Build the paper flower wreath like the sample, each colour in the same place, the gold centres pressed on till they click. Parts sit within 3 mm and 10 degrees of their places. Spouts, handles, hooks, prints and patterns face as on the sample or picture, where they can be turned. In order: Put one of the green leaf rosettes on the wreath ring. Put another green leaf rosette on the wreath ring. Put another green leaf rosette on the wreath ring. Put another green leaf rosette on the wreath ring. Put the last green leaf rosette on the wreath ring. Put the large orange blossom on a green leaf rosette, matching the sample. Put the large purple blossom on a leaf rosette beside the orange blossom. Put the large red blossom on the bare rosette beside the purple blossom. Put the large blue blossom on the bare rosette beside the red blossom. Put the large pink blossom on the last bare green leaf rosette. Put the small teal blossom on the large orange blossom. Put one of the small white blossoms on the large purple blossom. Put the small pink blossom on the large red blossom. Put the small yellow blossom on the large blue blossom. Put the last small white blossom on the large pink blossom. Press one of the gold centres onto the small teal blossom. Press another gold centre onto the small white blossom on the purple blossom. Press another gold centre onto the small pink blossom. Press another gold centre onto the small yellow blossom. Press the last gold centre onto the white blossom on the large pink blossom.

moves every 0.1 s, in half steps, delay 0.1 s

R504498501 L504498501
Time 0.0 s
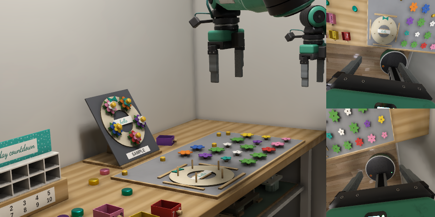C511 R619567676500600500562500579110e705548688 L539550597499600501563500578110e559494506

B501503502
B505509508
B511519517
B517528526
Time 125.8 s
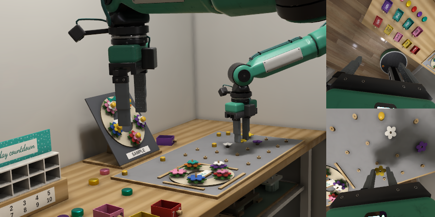C511 R555610660500600500571500570032e642527670 L482550478499600500519500598110e542494406

R439498400500492500500
R439498400500490500500
R443500400500490500500e436546454
R441500398500492500500e430544451
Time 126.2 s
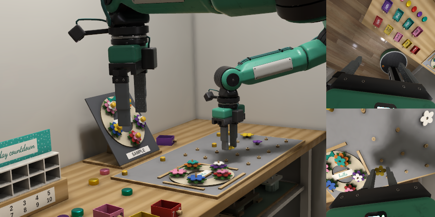C511 R542610639500600500567500575032e629538660 L482550478499600500519500598110e542494406

R441500400500492500500
R439498400500492502500
R441498400500492502500
R443498400500492500500
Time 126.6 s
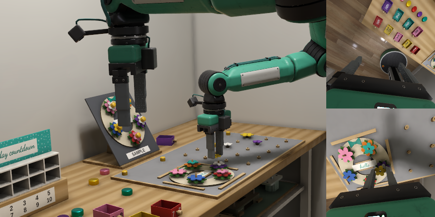C511 R529610618500600501562500578032e615546648 L482550478499600500519500598110e542494406

R449500412498490500500
R456504424498490500500
R468504446
R481502465500496502500
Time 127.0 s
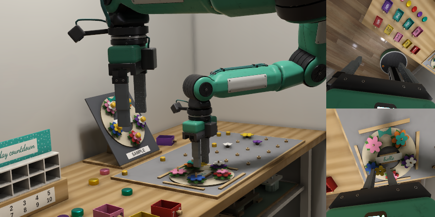C511 R518611600501600500557499582032e603550637 L482550478499600500519500598110e542494406

R493500486
hold
hold
hold
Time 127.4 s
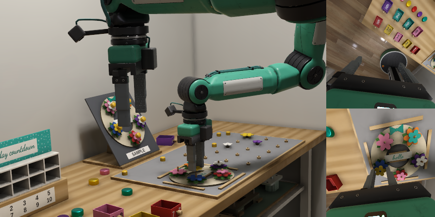C511 R516611597500600500556500583032e602550636 L482550478499600500519500598110e542494406

R502502502
R501504504
R503504505
R503504505
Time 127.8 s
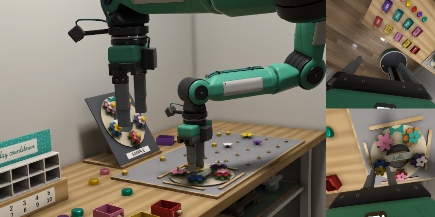C511 R516612598500600500556500583032e602550636 L482550478499600500519500598110e542494406

R504506503
R502510502
R502514500
R502516502
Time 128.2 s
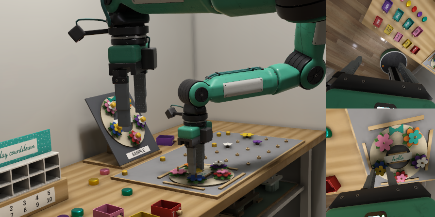C511 R516614598500600500556500583032e602550635 L482550478499600500519500598110e542494406

R502514502
R502510502
hold
hold
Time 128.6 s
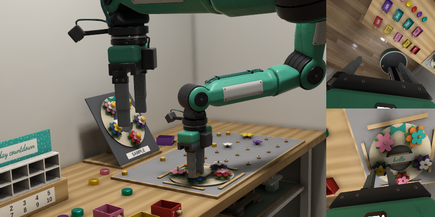C511 R516616598500600500556500583032e602550635 L482550478499600500519500598110e542494406

hold
hold
R504500501500500500510
R504500501500500500507
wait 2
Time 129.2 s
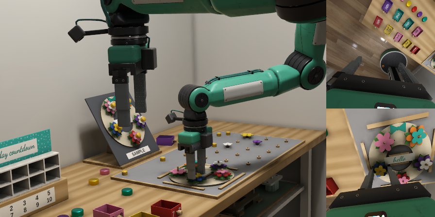C511 R516617598500600500556500583039e602551635 L482550478499600500519500598110e542494406

hold
hold
R500480502
R501462504
R505462515500498500500
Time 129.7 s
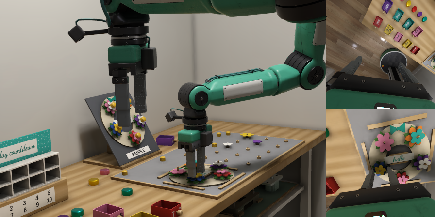C511 R516613598500600500556500583039e602550636 L482550478499600500519500598110e542494406

R512476529500496498504
R522488553500492500500e515486548
R529496577498488500500
R537498599498484500500
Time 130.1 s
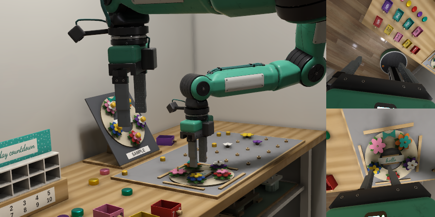C511 R520610608500600500551500586043e606548645 L482550478499600500519500598110e542494406

R539498608500484500500
R540500612500486500500
R540500612500486500500
R541500610500486500500
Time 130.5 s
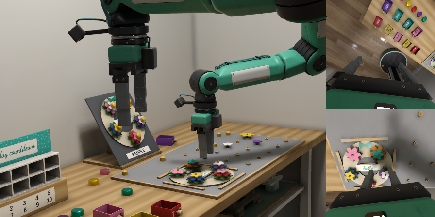C511 R528610631500600500542500591043e615540660 L482550478499600500519500598110e542494406

R542500613500486500500
R541498610500486500500
R540498612500486500500
R542500613500486500500
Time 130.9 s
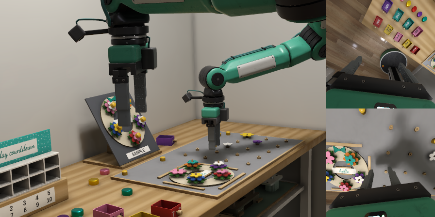C511 R536610654500600500532500595043e624529674 L482550478499600500519500598110e542494406

R542498613500486500500
R542498613500486500500
R539502608500486500500
R536512601500486500500
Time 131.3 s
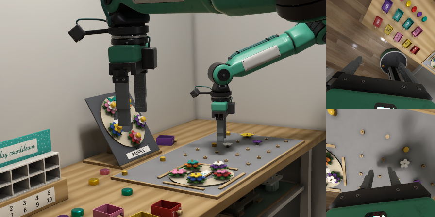C511 R544610677500600499522501598043e630517684 L482550478499600500519500598110e542494406

R532522584502486498500
R524524562502490500500
R517518538500492500500
R509510518500496500500
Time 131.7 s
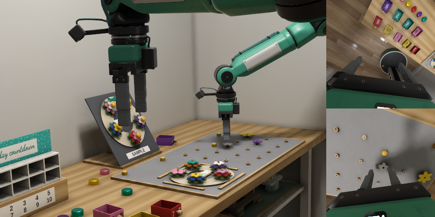C511 R549615690500600499514501599043e630514687 L482550478499600500519500598110e542494406

hold
hold
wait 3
R501498496
hold
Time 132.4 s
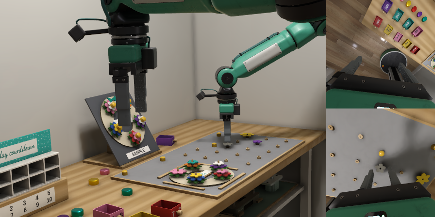C511 R549615691501600500514500599043e630514687 L482550478499600500519500598110e542494406

hold
hold
R502508500
R504518503
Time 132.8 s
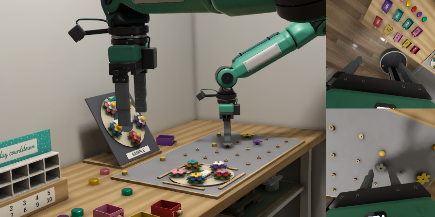C511 R549616691501600500514500599043e630514687 L482550478499600500519500598110e542494406

R502520502
R502516502
R502510500
R504504499502502500500
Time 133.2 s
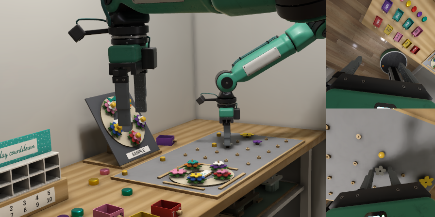C511 R549619692500600500514500599043e629516685 L482550478499600500519500598110e542494406

R502500498
hold
hold
R502500498500500500486
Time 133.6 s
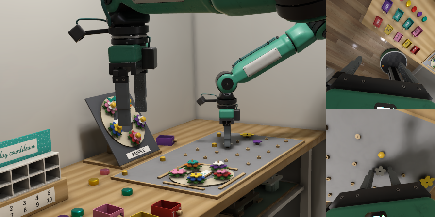C511 R549620692500600500515500599043e629517685 L482550478499600500519500598110e542494406

hold
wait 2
R502498500500498500496
hold
hold
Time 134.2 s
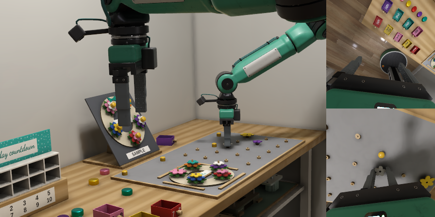C511 R549620692500600500514500599032e629517685 L482550478499600500519500598110e542494406

hold
R502482498
R501464496500502502500
R494452489500504502500
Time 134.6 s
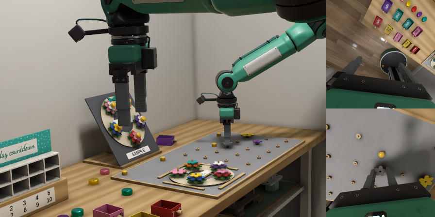C511 R549616691500600500514500599032e630515686 L482550478499600500519500598110e542494406

R486452477500506500500
R475466454500510500500
R464486435500514500500
R455498419500514500500
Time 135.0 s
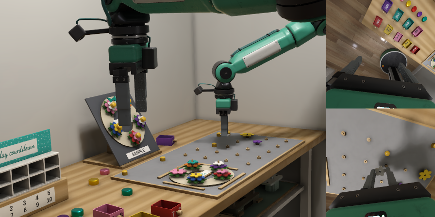C511 R544610683500600500521500598032e629516686 L482550478499600500519500598110e542494406

R451500412500514500500
R448500406500514500500
R448498406500514502500
R448498406500516502500
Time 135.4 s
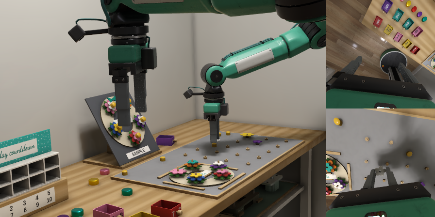C511 R533610664500600500531500595032e622527677 L482550478499600500519500598110e542494406

R448498408498516500500
R446498405498514500500
R448500406500514502500
R450500406500514502500
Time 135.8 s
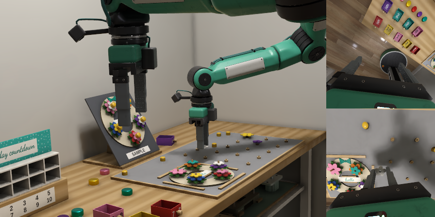C511 R522610645500600500541500591032e612537666 L482550478499600500519500598110e542494406

R449500408500516500500
R448498408500516500500
R448498408500514500500
R454500417500514500500
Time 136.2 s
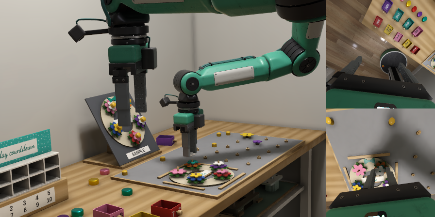C511 R511610626500600500551500586032e600544652 L482550478499600500519500598110e542494406

R461504431500514502500
R474504450500512502500
R484502468500508502500e476504479
R493500486
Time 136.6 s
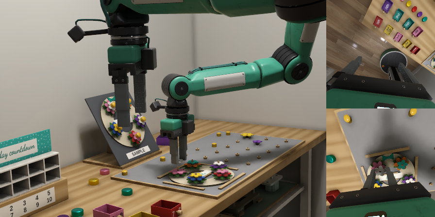C511 R504611614500600500558500581032e593547643 L482550478499600500519500598110e542494406

R500500498
hold
hold
hold
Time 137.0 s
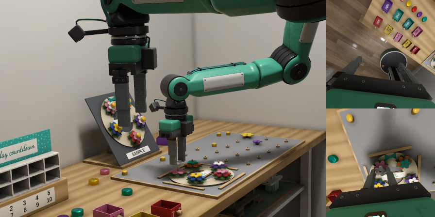C511 R504611614499600500558500581032e593547643 L482550478499600500519500598110e542494406

hold
hold
R503500505
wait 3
R502502500500500498500
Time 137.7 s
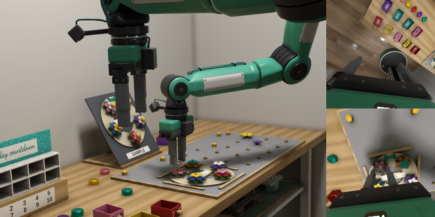C511 R504611614499600500558500581032e593547643 L482550478499600500519500598110e542494406

R502504500500498498500
R502508500
R502510500
R502514500
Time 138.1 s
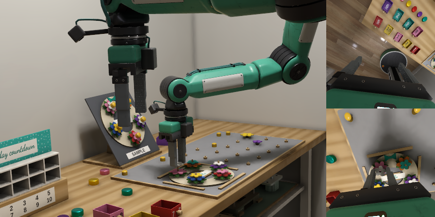C511 R504613614500600500558500582032e593547643 L482550478499600500519500598110e542494406

R502516500
R502514502
R502510500
hold
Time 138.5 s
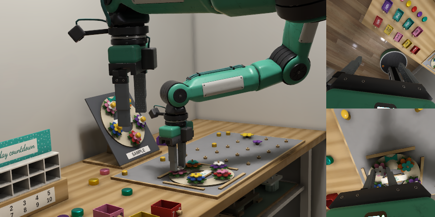C511 R504616614500600500558500582032e592547642 L482550478499600500519500598110e542494406

hold
hold
R502498502500500500510
R502498502500500500507
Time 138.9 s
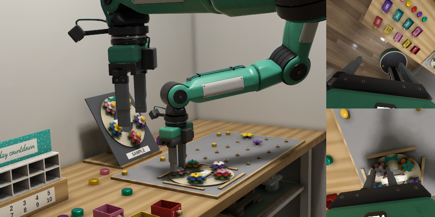C511 R504616614500600500558500582041e592547642 L482550478499600500519500598110e542494406

hold
hold
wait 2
R502480500
R502462502
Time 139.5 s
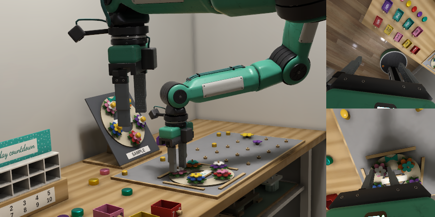C511 R504615614500600500558500582039e592547642 L482550478499600500519500598110e542494406

R499462514
R496478530500500500490
R489490553
R483496572
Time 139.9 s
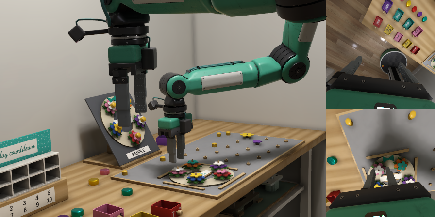C511 R503610619500600500558500582029e592546646 L482550478499600500519500598110e542494406

R478498589
R476500599
R477500603
R477502601
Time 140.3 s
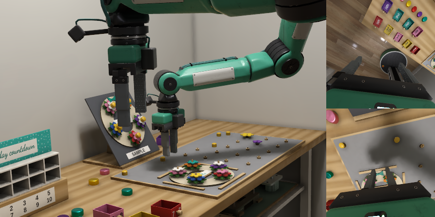C511 R498610639500600500558500582029e589542653 L482550478499600500519500598110e542494406

R481512594
R481522582
R488526559
R492518539
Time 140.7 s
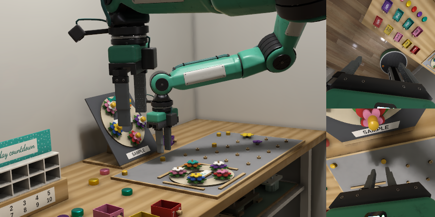C511 R493614656500600500558500582029e585538657 L482550478499600500519500598110e542494406

R498508518
R501500506
hold
hold
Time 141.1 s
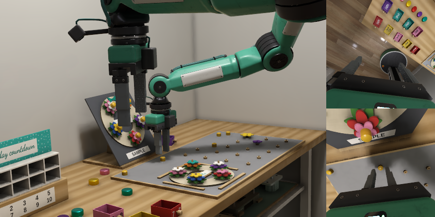C511 R493615658500600500558500582029e584538658 L482550478499600500519500598110e542494406

hold
hold
hold
R500498498
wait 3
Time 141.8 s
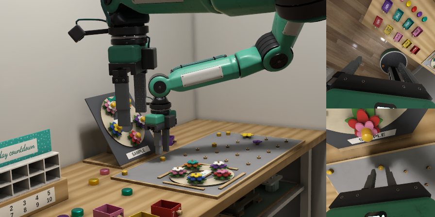C511 R493615658500600500558500582029e584538657 L482550478499600500519500598110e542494406

R504510503
R504522503
R504524503
R502518502
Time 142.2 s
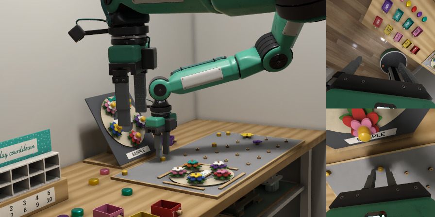C511 R493619658500600500558500582029e583538656 L482550478499600500519500598110e542494406

R502510500
R502506498
hold
R502500500
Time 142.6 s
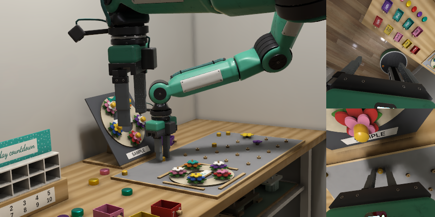C511 R493620658500600500558500582029e583539656 L482550478499600500519500598110e542494406

R502498500500500502471
hold
hold
hold
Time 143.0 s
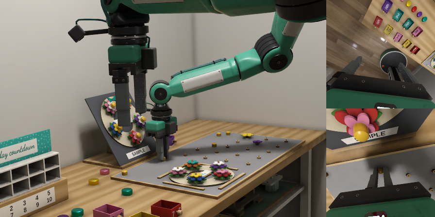C511 R493620658499600500558500582016e583539656 L482550478499600500519500598110e542494406

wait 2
R502482500
R502464498
R510452492
R521452480
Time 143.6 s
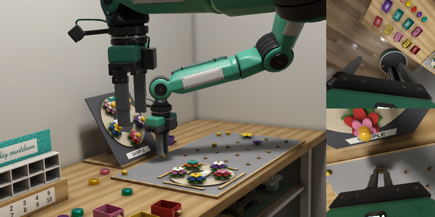C511 R493615657499600500558500582016e586538658 L482550478499600500519500598110e542494406

R535458458e532502511
R549470441
R562484427498500498500
R567496420
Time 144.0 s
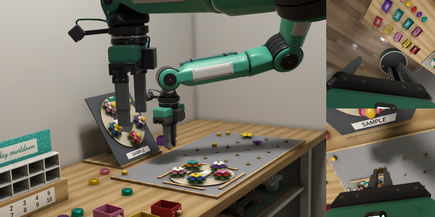C511 R503608646500600500558500582016e595540659 L482550478499600500519500598110e542494406

R566506420
R557510432
R541510451
R526508471
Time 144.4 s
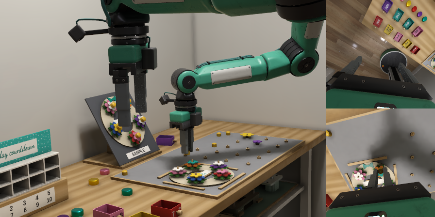C511 R514610632500600500558500582016e604543655 L482550478499600500519500598110e542494406

R511504486
hold
R502498500
hold
R504500501
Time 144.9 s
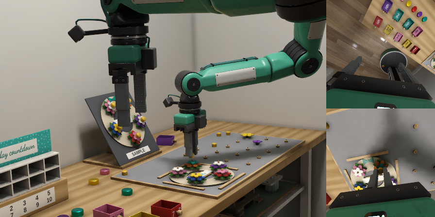C511 R515610630500600500558500582016e605544654 L482550478499600500519500598110e542494406

R504502501
R506506499
R504508501
R504510501
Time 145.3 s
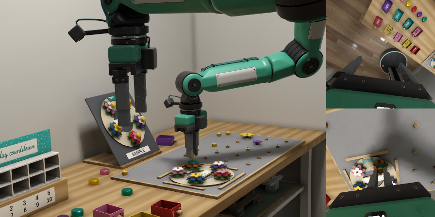C511 R516612630500600500558500582016e605544654 L482550478499600500519500598110e542494406

R502508500
R502506500
hold
hold
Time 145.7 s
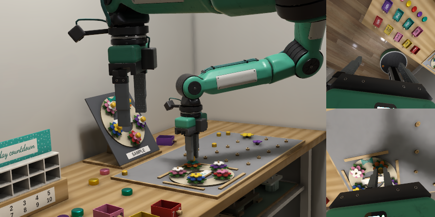C511 R516613630500600500558500582016e605544653 L482550478499600500519500598110e542494406

hold
R502504500
R502508500
R502510500
R504512501
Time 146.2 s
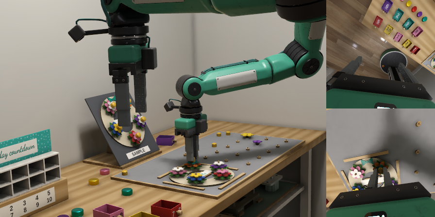C511 R516614630500600500558500582016e605544653 L482550478499600500519500598110e542494406

hold
R504512501500500500500
R504508501
R504504501
